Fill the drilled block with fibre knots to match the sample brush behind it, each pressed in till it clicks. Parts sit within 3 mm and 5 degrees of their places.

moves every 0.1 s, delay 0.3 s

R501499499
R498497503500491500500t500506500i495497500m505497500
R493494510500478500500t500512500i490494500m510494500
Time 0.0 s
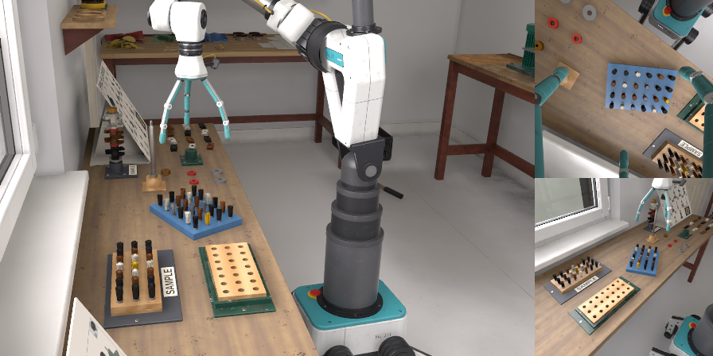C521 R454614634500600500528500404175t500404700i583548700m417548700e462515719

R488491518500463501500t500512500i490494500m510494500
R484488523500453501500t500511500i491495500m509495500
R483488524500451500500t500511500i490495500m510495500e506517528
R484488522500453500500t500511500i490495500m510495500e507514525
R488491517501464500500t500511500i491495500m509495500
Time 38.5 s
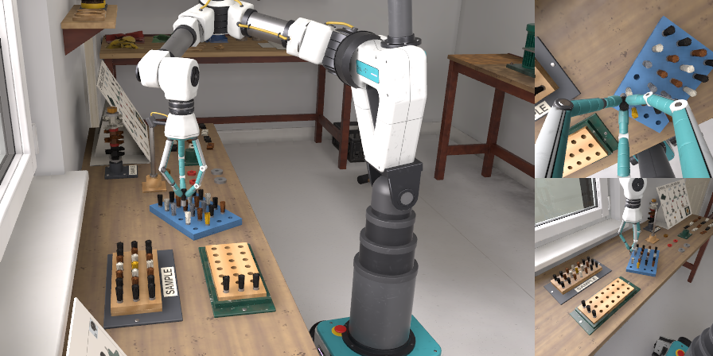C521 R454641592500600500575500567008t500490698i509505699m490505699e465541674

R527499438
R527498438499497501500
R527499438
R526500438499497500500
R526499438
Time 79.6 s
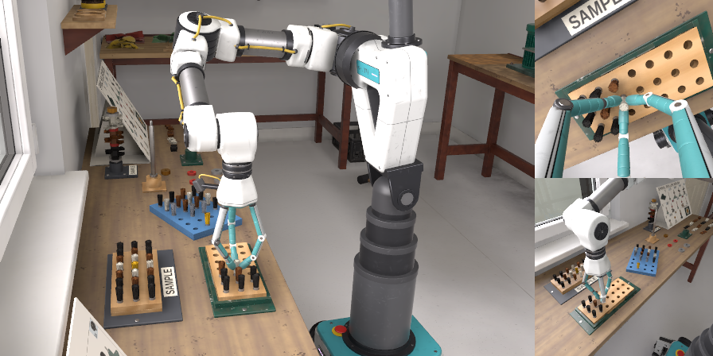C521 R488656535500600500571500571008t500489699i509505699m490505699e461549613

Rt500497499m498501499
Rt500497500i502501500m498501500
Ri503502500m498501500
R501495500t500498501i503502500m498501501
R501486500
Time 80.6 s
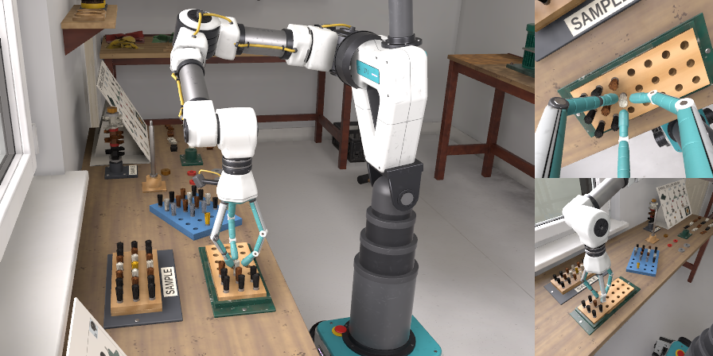C521 R488651536500600500570500571020t500483699i514508699m486508699e461546616

R475498562501493500500
R476499563501493500500
R476499563501493500500
R476499563501493500500e508501570
R475499563500493500500e513501568
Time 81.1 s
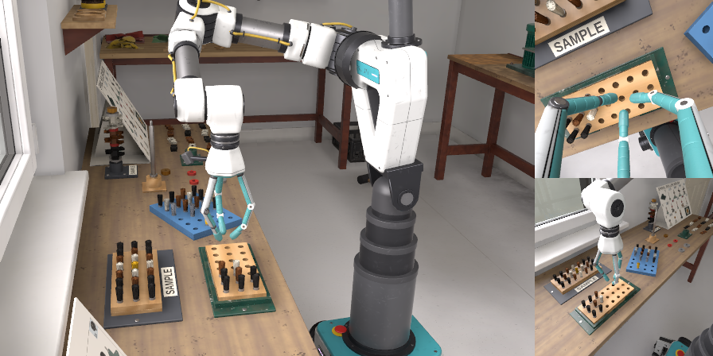C521 R479647558500600499563500577021t500483700i514508699m486508699e459542642

R475499562500492501500e517502566
R476499562501492500500e520504565
R476499562501493500500e524506564
R476499562501493500500e528506563
R475499563501493500500
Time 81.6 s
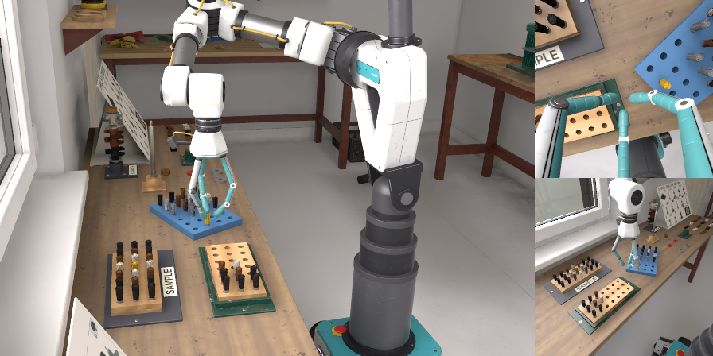C521 R468647585500600499555501584021t500483700i514508699m486508699e464542671

R476499563501493501500
R476500563501493500500
R476499562500493500500
R477501559501493500500
R479504553501493501500e530511534
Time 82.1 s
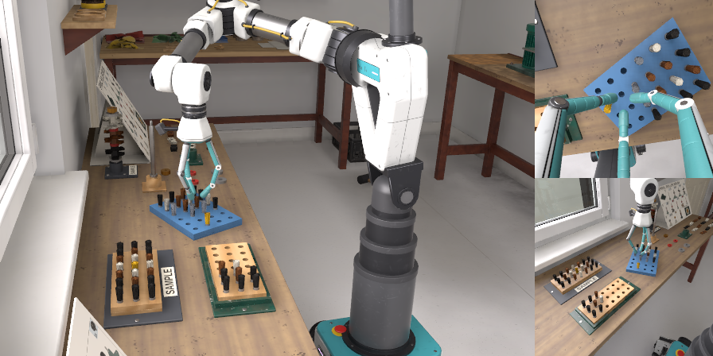C521 R457647612500600500545500589021t500483700i514508699m486508699e477546697

R484508541501495501500e521509522
R489512526501496500500e512506513
R495511513
hold
hold
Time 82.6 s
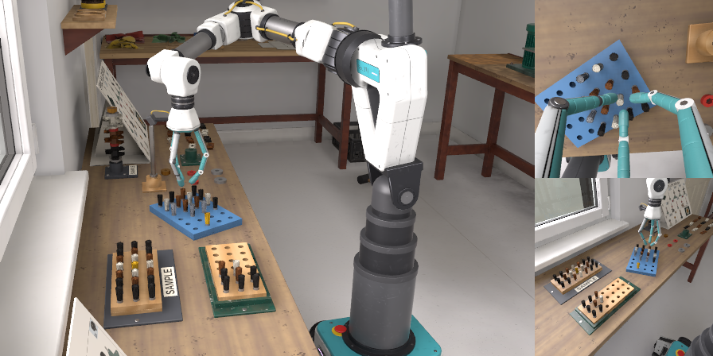C521 R447649635500600500537500593021t500483700i514509699m486508699e489551710

R502500499500500501500
R502499499
hold
hold
hold
